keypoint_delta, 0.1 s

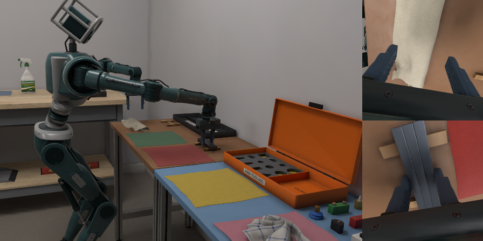R 144 501 1699, 0 100 0, -93 0 -37, 35. L -260 416 2110, 1 100 0, 93 -1 38, 75. Base. Camera 526, 1 23 97, 100 -3 0

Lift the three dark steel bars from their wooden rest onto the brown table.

R499497500489500495512500504 L500500500 B500500500
